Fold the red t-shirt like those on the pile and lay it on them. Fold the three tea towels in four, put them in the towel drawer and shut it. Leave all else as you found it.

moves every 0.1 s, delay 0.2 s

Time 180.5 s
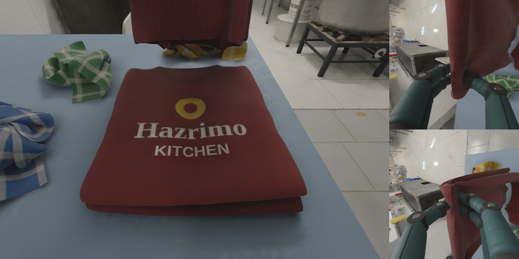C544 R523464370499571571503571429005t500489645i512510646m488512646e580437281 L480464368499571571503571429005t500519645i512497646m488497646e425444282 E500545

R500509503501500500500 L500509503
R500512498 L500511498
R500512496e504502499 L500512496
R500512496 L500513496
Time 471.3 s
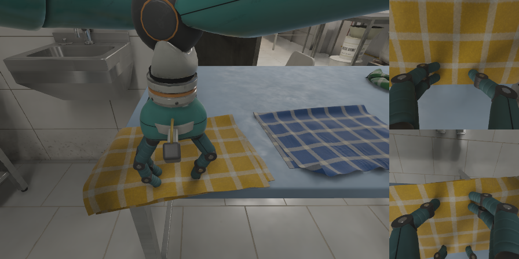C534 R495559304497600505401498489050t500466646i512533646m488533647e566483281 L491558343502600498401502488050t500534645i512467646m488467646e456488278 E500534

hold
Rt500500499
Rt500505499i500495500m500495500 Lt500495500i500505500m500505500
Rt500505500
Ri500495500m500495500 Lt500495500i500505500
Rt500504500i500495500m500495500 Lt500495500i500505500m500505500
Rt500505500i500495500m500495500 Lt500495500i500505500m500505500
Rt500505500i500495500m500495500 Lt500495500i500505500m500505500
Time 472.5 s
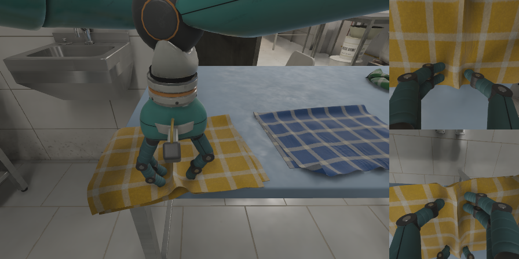C534 R495559304497600505401498489032t500475645i512525646m488523647e566483281 L490558343502600498401501488033t500526645i512477646m488476646e456488278 E500534

Rt500505500i500496500m500495500 Lt500495500i500505500m500504500
Rt500505500i500496501m500495500 Lt500496500i500505500m500504500
Rt500505500i500496501m500495500 Lt500496500i500505500m500504500
Rt500505500i500496500m500495500 Lt500496500i500505500m500504500
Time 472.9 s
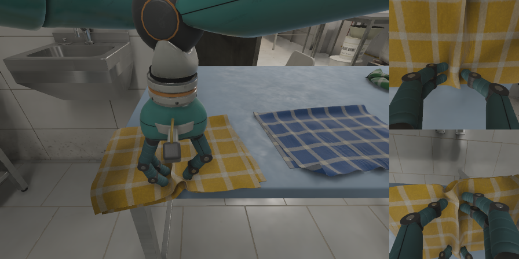C534 R495559304497600505401498489021t500481645i512521646m488517647e566483281 L490558343502600498401502488022t500521645i512482647m488480646e456488278 E500534

Rt500505500i500495500m500494500 Lt500496500i500505500m500504500
Rt500505500i500495500m500494500 Lt500496500i500505500m500504500
Rt500505500m500494499 Lt500496501i500505500m500504501
Rt500505500i500496500m500494499 Lt500496500i500506499m500504500
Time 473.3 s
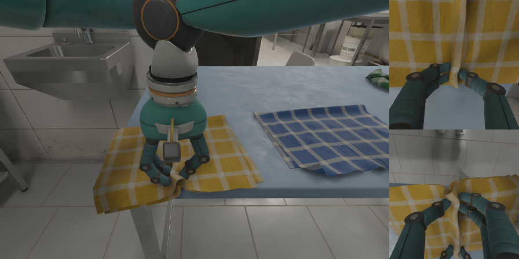C534 R495559304497600505401497489011t500486645i512516646m488512647e566483281 L490558343502600498401502488013t500516645i512487647m488485646e456488278 E500534

Rt500506499i500496500m500493499 Lt500495500i500506500m500505500
Rt500502499i500495500 Lt500494500i500506500m500506500
Rt500501499i500495500m500498499 Lt500499500i500506500
Ri500495500 Li500507499m500507499
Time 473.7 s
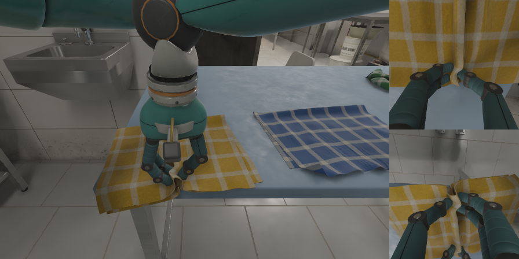C534 R495558304497600505401498489004t500489646i512512647m488509648e566483281 L490558343502600498401502488006t500513646i512492647m488488647e456488278 E500534

Ri500494500 Lt500490496i500508496m500507497
Lt500480491i500514493m500513494
Rt500508497i500496498m500494498 Lt500472485i500519489m500519490
Rt500517492i500490495m500487494 Lt500472485i500519489m500520490
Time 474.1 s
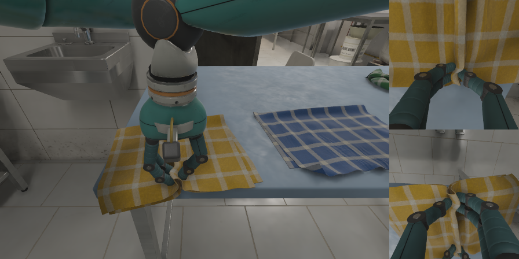C534 R495558304497600505401497489004t500488646i512509647m488508647e566483281 L491558343502600498401502489004t500514647i512496648m488490647e456488278 E500534

Rt500525486i500483491m500481490 Lm500517491
Rt500525485i500482491m500481490 Lt500475486
hold
Rt500524486
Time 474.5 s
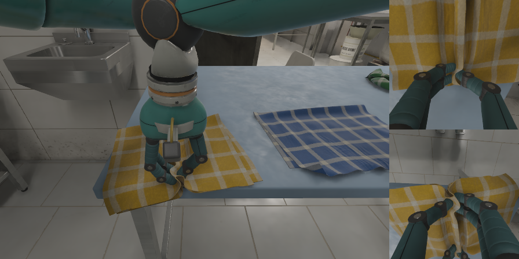C534 R495559304497600505401498489000t500491645i512506646m488505646e566483281 L491558343502600498401502488000t500510645i512496647m488494646e456488278 E500534

hold
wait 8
R501499500 L500500500
R500496500500499499500 L500497500500500501500
R500494500 L499494500
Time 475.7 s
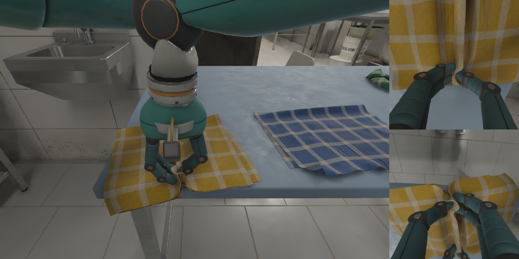C534 R495558304497600505401498489000t500491645i512506645m488505645e566483281 L491558343502600498401502488000t500510645i512496647m488494645e456488278 E500534

R500492499500499499500 L500492500
R500493499499500499500 L499492500499499500500
R500493499499500499500 L500492500
R500489500e499490502 L501489500
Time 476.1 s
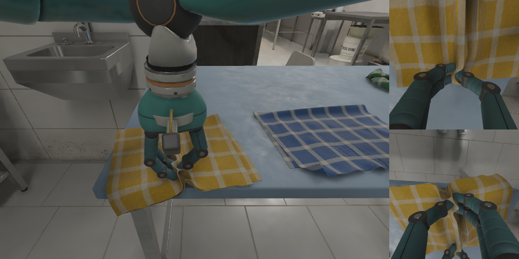C534 R495555304498600505401499487000t500491645i512505645m488505645e566481281 L491555343501600498401501488000t500510645i512496647m488494645e454488279 E500534

R500484500 L500485500
R501482500 L500482500
R501483499 L500483500
R501483499 L501483500500500501500
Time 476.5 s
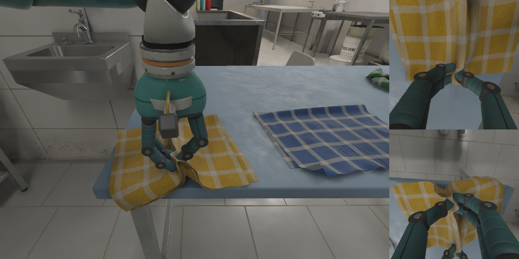C534 R495549304499600505401500487000t500491645i512505645m488504645e566477282 L491549343501600497401501488000t500510645i512496647m488494645e453486279 E500534

R501483499500500499500 L501483500
R501483500 L500483500
R501482500 L500482500
R501483500 L500482500
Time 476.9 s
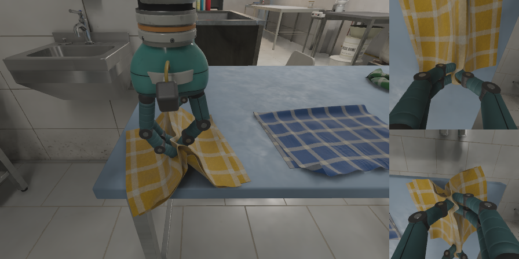C534 R496542304500600505401500487000t500491645i512505645m488504645e567473282 L491541342500600498401500488000t500510645i512496647m488494645e452482280 E500534

R501483499 L501483500e496490503
R502482499500498500500 L500483498500498500500e493491503
R504482499501496500500 L499482498501496500500e491493502
R505481498501496500500 L499481498501496499500e491493501
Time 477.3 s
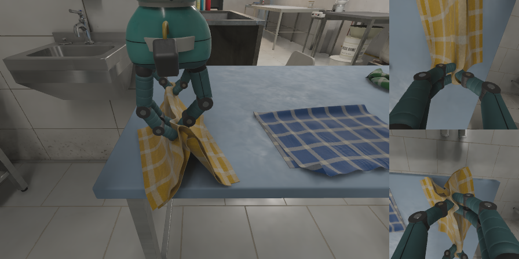C534 R496533304500600505401500487000t500491645i512505645m488504645e568468283 L491533342500600498401500487000t500510645i512496647m488494645e450478281 E500534

R505482498501496500500 L499482497501496500500
R505482499501496500500 L499482497501496500500
R505483499501495500500 L499483498501495500500
R506489500502493499500 L497489498502493499500
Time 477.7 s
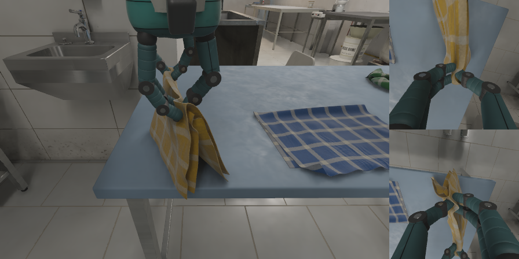C534 R498525303499600507402500481000t500491645i512505645m488504645e571464283 L491525341501600500402501481000t500510645i512496647m488494645e446475282 E500534

R508495502503491499500 L496495497503490499500
R508497502503489499500 L494498497503489499500
R508497502503489499500 L495498497503489499500
R509497502503489499500 L495498497502489499500
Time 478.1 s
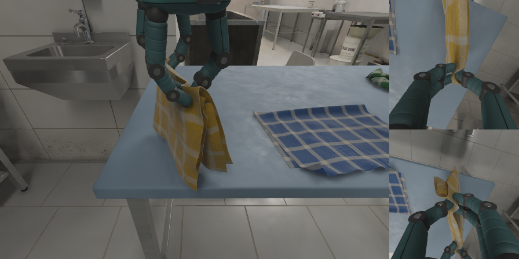C534 R501521304499599510405502469000t500491645i512505645m488504645e574460282 L489520340502600504405503469000t500510645i512496647m488494645e441475282 E500534

R509498503503489499500e509494498 L495498496502489499500
R509498503503489499500 L495498496503489500500
R508497503502490499500 L495498497503489499500
R508497503502490498500 L496497497503489498500
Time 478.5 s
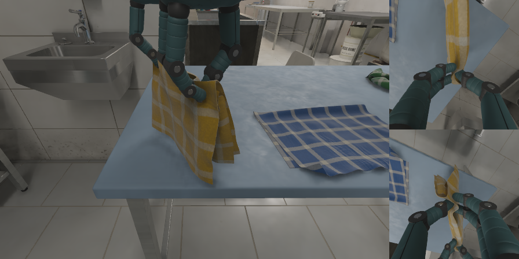C534 R505519305498599515412505453000t500491645i512505645m488504645e578459281 L487519339502600508412505453000t500510645i512496647m488494645e436477282 E500534

R507498504503489498500 L496498495503489498500
R507497505503489498500 L496498494503490499500
R508497504503489498500 L496497495503490499500
R507497504503489498500 L497497495503489498500
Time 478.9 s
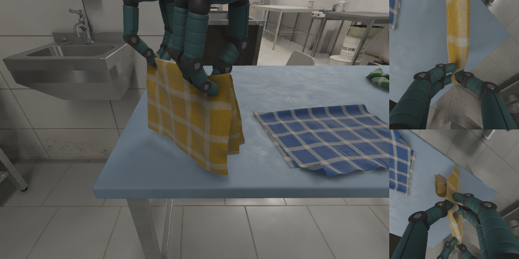C534 R508518306498598518421510440000t500491645i512505645m488504645e582457280 L485518337503599513421510440000t500510645i512496647m488494645e431479281 E500534

R507498505503490498500 L497498495502489498500
R507498505503490498500 L496498495502489498500
R507497505503489498500 L496498495503489498500
R506498505503489498500 L497498494503489498500
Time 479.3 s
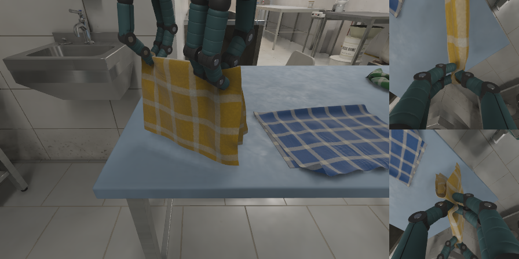C534 R512517309498597522432515428000t500491645i512505645m488504645e585456279 L484517335503598518432515428000t500510645i512496647m488494645e427481280 E500534

R506500505503490497500 L498499493503490497500
R506500506503490497500 L498501493503490497500
R505500506503489497500 L498501494503489497500
R505500506503489497500 L499500494503489497500
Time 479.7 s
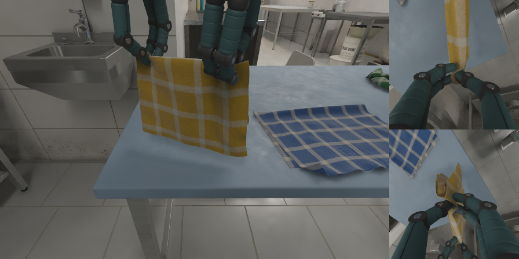C534 R514516311498596526445521419000t500491645i512505645m488504645e588455278 L482516332503597523445521419000t500509645i512496647m488494645e423484278 E500534

R505500506503490497500 L499500493503490497500e493502497
R505500506503490497500 L498500493503490497500e491497497
R505500506503490497500 L498500493503489497500e490495498
R505501506503490497500 L499501493502489497500e492499498
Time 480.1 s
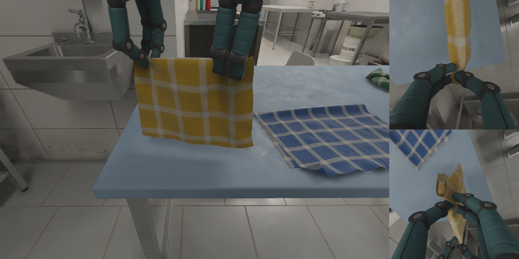C534 R517516314497595530460527412000t500491645i512505645m488504645e590455278 L482516329504596528460527412000t500509645i512496647m488494645e420486277 E500534

R504501507503490497500 L500501493502490497500
R503499507504490497500 L501500493503490496500
R502499507503490496500 L501500492503490496500
R502500507503489496500 L500500492503490496500
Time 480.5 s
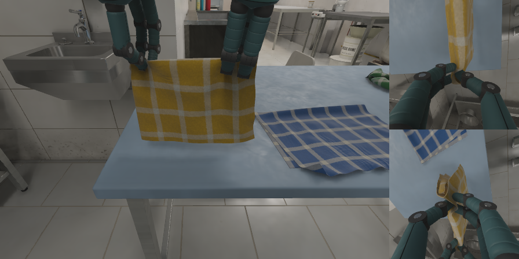C534 R518516317497594534475532409000t500491645i512505645m488504645e592454277 L482516326503594533476532408000t500509645i512496647m488494645e417486275 E500534

R503500507503489496500 L500500493503489496500e494500498
R504500506503490496500 L501501493503489496500m500516492e493494499
R503500506503491496500 L501500493503491497500e495496499
R501500504502494498500 L500500495501495498500
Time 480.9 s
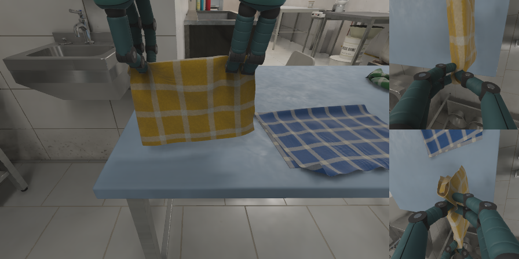C534 R520516320497592538494538408000t500491645i512505645m488504645e593454276 L482516323504592538496539408000t500509645i512496647m488494645e414487274 E500534

L500501498500498499500
hold
hold
hold
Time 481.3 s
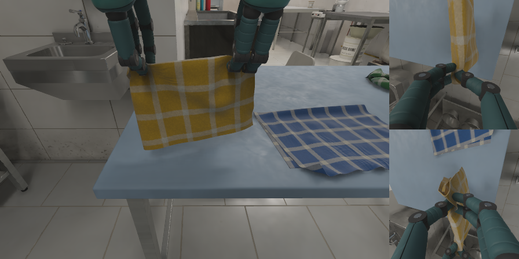C534 R520516321496592540500540408000t500491645i512505645m488504645e593454276 L482517322503592540501540408000t500509645i512496647m488494645e414487274 E500534

hold
L500499501
R500501501
L500499501
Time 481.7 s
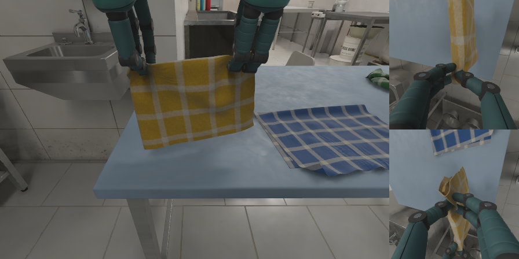C534 R520516321496592540500540408000t500491645i512505645m488504645e593454276 L482517322503592540501540408000t500509645i512496647m488494645e414487274 E500534

hold
hold
hold
hold
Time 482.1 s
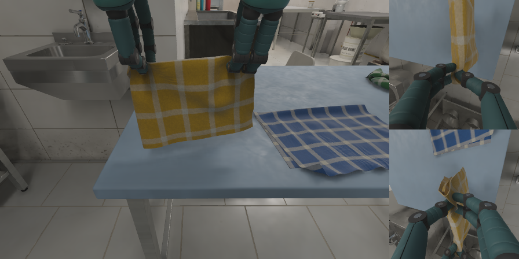C534 R520517322496592540500540408000t500491645i512505645m488504645e593454276 L482516322503592540501540408000t500509645i512496647m488494645e414487274 E500534

hold
hold
hold
hold
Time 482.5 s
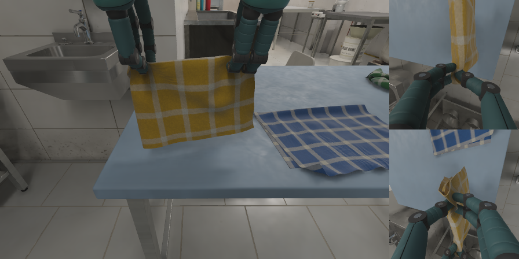C534 R520517322496592540500540408000t500491645i512505645m488504645e593454276 L482516322503592540501540408000t500509645i512496647m488494645e414487274 E500534

hold
hold
hold
hold
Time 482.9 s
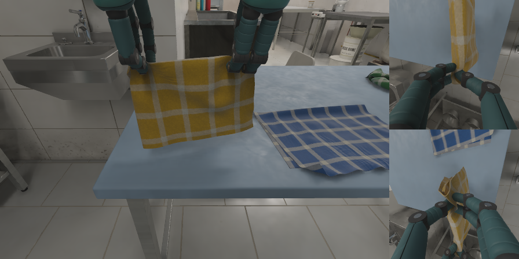C534 R520517322496592540500540408000t500491645i512505645m488504645e593454276 L482516322503592540501540408000t500509645i512496647m488494645e414487274 E500534

hold
B498497500
B496493500
B493489500
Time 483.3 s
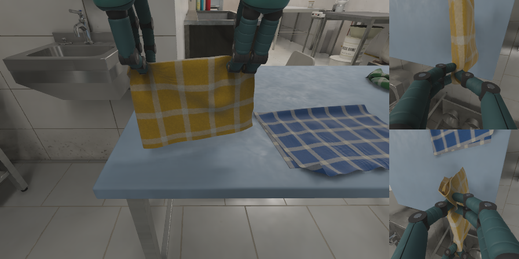C534 R520517322496592540500540408000t500491645i512505645m488504645e593454276 L482516322503592540501540408000t500509645i512496647m488494645e414487274 E500534

R502499499 B490485500
B488481500
B486478500
B484475500
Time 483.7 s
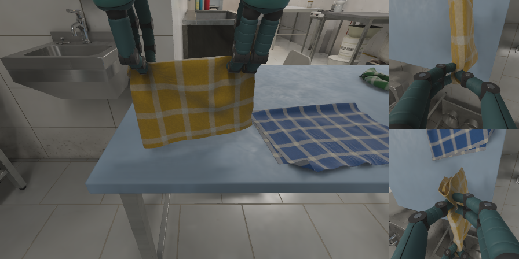C534 R520517322496592540500540408000t500491645i512505645m488504645e592454277 L482516322504592540501540408000t500509645i512496647m488494645e413487274 E500534

B482472500
B481469500
B479467500
B478465500
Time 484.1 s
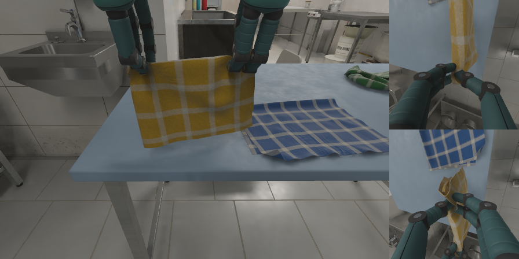C534 R520517322496592540500540408000t500491645i512505645m488504645e592454277 L482516322503592540501540408000t500509645i512496647m488494645e412487275 E500534

B477464500
B476463500
B476463500
B476462499
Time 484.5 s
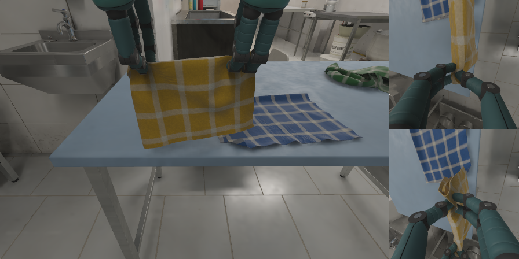C534 R520517322496592540500540408000t500491645i512505645m488504645e591454277 L482516322503592540501540408000t500509645i512496647m488494645e412487275 E500534

B476462499
B477464500
B478465500
B479467500
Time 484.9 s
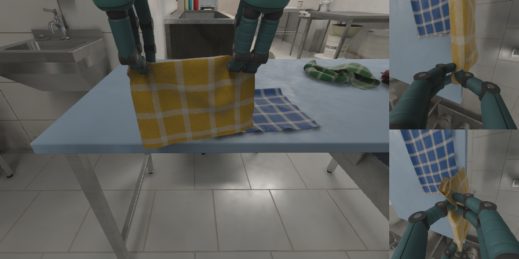C534 R520517322496592540500540408000t500491645i512505645m488504645e591454277 L482516322503592540501540408000t500509645i512496647m488494645e412487275 E500534

B480469500
B482471500
B484474500
B486477500
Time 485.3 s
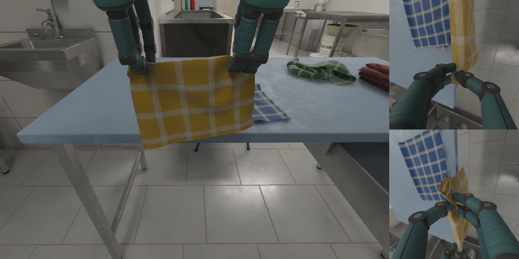C534 R520517322496592540500540408000t500491645i512505645m488504645e591454277 L482516322503592540501540408000t500509645i512496647m488494645e412487275 E500534

B488481500
B490485500
B492488500
B495492500
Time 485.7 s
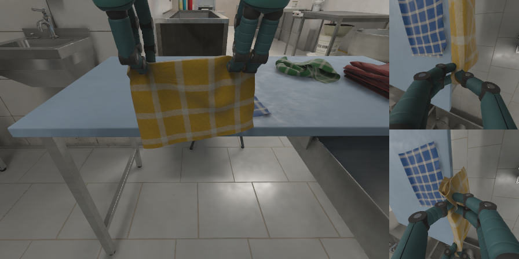C534 R520517322496592540500540408000t500491645i512505645m488504645e593454276 L482516322503592540501540408000t500509645i512496647m488494645e414487274 E500534

B498496500
B499498500
B500498500
B500495500
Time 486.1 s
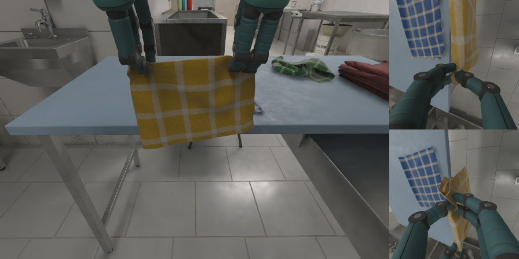C534 R520516322496592540500540408000t500491645i512505645m488504645e593454276 L482516322503592540501540408000t500509645i512496647m488494645e414487274 E500534

B500492500
B500490500
B500488500
B500485500
